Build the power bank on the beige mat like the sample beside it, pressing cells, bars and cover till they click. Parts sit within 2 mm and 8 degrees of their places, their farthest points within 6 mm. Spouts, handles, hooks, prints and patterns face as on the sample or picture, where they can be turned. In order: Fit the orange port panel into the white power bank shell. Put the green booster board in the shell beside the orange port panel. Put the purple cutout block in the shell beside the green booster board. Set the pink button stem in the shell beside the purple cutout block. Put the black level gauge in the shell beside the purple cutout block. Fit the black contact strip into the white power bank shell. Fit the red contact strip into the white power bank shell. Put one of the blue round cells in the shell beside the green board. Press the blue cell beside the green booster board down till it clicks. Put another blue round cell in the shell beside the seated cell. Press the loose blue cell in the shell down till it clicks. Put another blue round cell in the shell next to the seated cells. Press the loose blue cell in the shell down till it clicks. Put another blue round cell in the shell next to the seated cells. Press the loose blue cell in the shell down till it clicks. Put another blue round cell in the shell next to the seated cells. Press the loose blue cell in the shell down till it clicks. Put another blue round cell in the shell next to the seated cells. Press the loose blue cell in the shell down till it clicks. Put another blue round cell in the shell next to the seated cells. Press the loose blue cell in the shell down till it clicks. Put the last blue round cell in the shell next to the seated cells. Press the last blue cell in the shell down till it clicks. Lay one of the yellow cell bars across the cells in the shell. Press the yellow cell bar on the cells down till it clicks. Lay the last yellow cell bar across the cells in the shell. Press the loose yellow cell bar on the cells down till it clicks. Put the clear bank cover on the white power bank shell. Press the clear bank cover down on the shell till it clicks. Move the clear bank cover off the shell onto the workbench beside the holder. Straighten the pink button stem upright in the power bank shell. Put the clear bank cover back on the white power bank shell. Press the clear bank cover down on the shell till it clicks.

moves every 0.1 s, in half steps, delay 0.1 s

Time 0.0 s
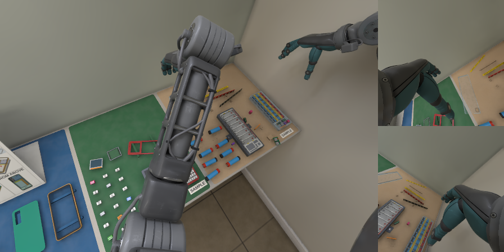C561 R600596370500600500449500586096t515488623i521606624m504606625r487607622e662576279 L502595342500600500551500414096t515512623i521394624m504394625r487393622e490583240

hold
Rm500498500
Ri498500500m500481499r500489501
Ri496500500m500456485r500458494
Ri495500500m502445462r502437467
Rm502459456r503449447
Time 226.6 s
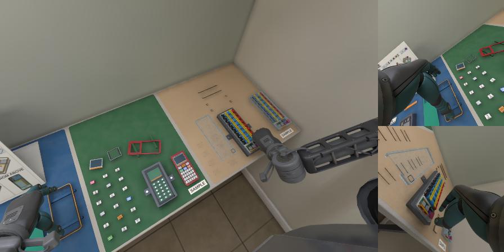C561 R585653323546581535449491586010t515529625i515564625m506544574r490540566e649562301 L421630256500600500551500414096t515512623i521394624m504394625r487393622e436595145

hold
hold
Re504506489
hold
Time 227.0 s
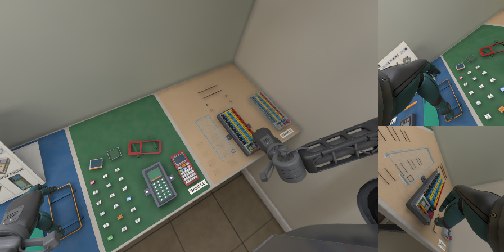C561 R585653324546581536449491586010t515529625i515564625m506544574r490540566e649562300 L421630256500600500551500414096t515512623i521394624m504394625r487393622e436595145

R501502498e509508482
R497500501e509508482
Re507510481
Re507510481
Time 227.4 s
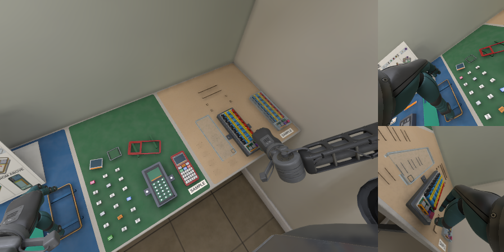C561 R585653323546581535450491586010t515529625i515564625m506544574r490540566e651564297 L421630256500600500551500414096t515512623i521394624m504394625r487393622e436595145

Re510508478
R498500499e512510474
Re511514470
Re511516466
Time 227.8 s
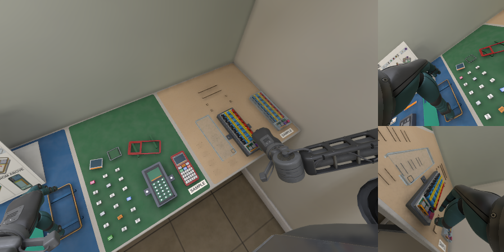C561 R585653323546581535450492586010t515529625i515564625m506544574r490540566e653566291 L421630256500600500551500414096t515512623i521394624m504394625r487393622e436595145

Re513516460
Re514518452
R498500499e515522444
Re512526434
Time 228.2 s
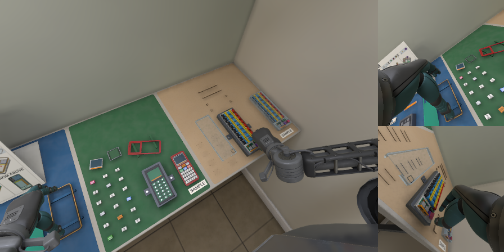C561 R585653323546581535450492586010t515529625i515564625m506544574r490540566e656570281 L421630256500600500551500414096t515512623i521394624m504394625r487393622e436595145

R500500500502500501500e508528426
R500500500e505530419
Re500532415
Re492534412
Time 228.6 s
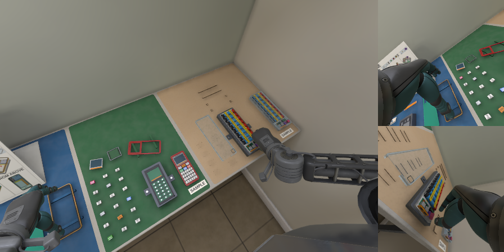C561 R585653323546581535450491586010t515529625i515564625m506544574r490540566e656577264 L421630256500600500551500414096t515512623i521394624m504394625r487393622e436594145

Re489532410
Re480532409
R499500502e474532409
R497500501e465534410
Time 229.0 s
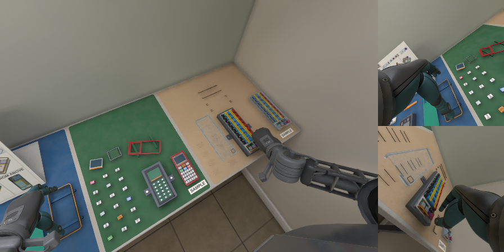C561 R585653323546581535450491586010t515529625i515564625m506544574r490540566e652584245 L421630256500600500551500414096t515512623i521394624m504394625r487393622e436595145

Re460530413
R500498500502498501500e454526417
Re448524421
R500500500e443526425
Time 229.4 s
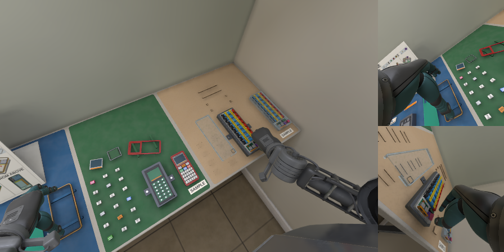C561 R585653323546581536449491586010t515529625i515564625m506544574r490540566e642590227 L421630256500600500551500414096t515512623i521394624m504394625r487393622e436595145

Re436524431
R499500502e436520438
R499498502e456512462
Re484504486
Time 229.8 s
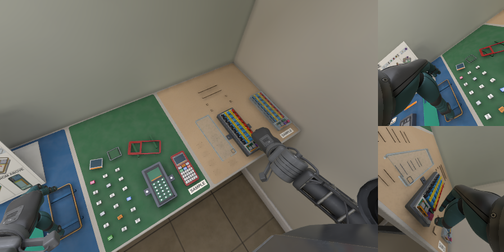C561 R585653323546581535449491586010t515529625i515564625m506544574r490540566e630594215 L421630256500600500551500414096t515512623i521394624m504394625r487393622e436595145

hold
hold
hold
R501514498497512503500e493512506
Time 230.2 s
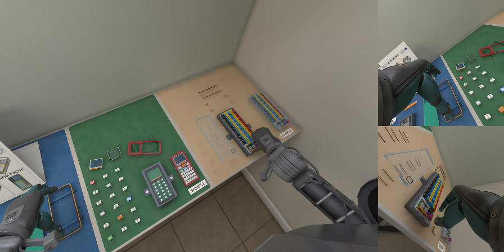C561 R585653323546581536449491586010t515529625i515564625m506544574r490540566e630594215 L421630256500600500551500414096t515512623i521394624m504394625r487393622e436595145

R503526497496524505500e489522513
R501528498497518503500e489518511
R501522498499506502500
R501512498
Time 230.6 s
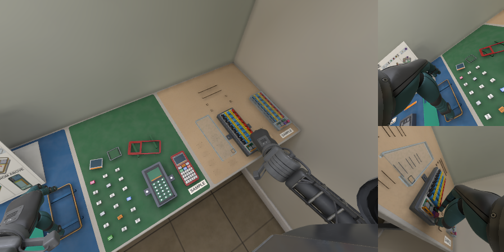C561 R585658323547583529459492591010t515529625i515564625m506544574r490540566e628597217 L421630256500600500551500414096t515512623i521394624m504394625r487393622e436595145

hold
hold
Rt500506500i501496500
hold
Rt500506500i501495500
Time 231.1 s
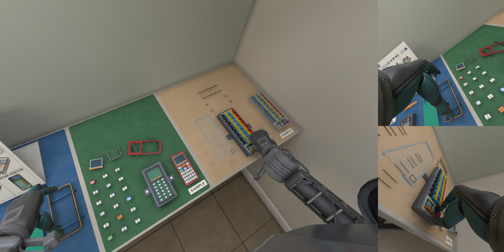C561 R586658323547583529459491591007t515532625i515563626m506544574r490540566e628597217 L421630256500600500551500414096t515512623i521394624m504394625r487393622e436595145

R500502500t500505500i501494500
Rt500505500
Rt500505500i501494500
Rt500504498i500495498
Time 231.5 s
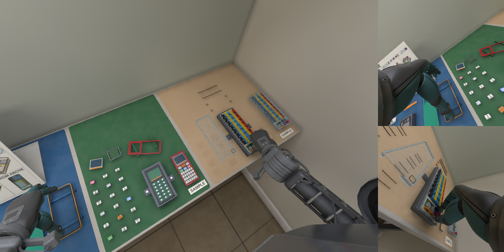C561 R585658323547583529459491591001t515536625i516560626m506544574r490540566e628597217 L421630256500600500551500414096t515512623i521394624m504394625r487393622e436595145

Rt501505498i501494498m500500498r500500498
Rm500500497r500500497
Rm500500497
Rm500500497r500500497
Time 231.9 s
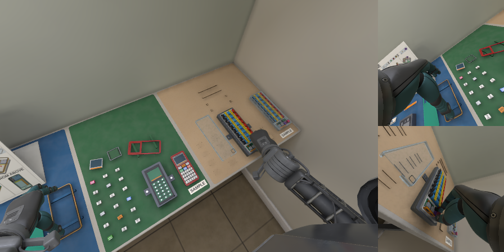C561 R585658323547583529459491591000t515537625i516559626m506544571r490540564e628597217 L421630256500600500551500414096t515512623i521394624m504394625r487393622e436595145

hold
hold
R501490498m500500498r500501499
R503480499497500503500
R507476505483500522500e550476532
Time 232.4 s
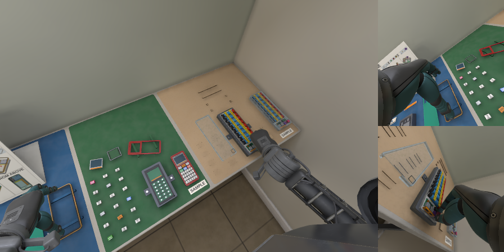C561 R586656322545585527460492591000t515536625i516559626m506544568r490541561e629596217 L421630256500600500551500414096t515512623i521394624m504394625r487393622e436595145

R510482508469500542500e583456557
R514486509464498551500e589442563
R514490507463500552500e583434563
R511494506464500551500e571434561
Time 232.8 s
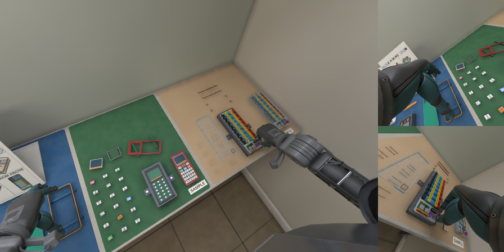C561 R587654323515599507460500592000t515536625i516559626m506544568r490541561e646585229 L421630256500600500551500414096t515512623i521394624m504394625r487393622e436595145

R510498508468500546500e545450545
R510502508475500538500e521474525
R505502504485502522500e508490512
hold
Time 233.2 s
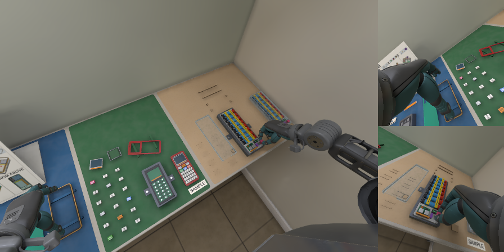C561 R588654324489599489459505591000t515536625i516559626m506544568r490541561e653578236 L421630256500600500551500414096t515512623i521394624m504394625r487393622e436595145

hold
hold
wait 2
R498502499
hold
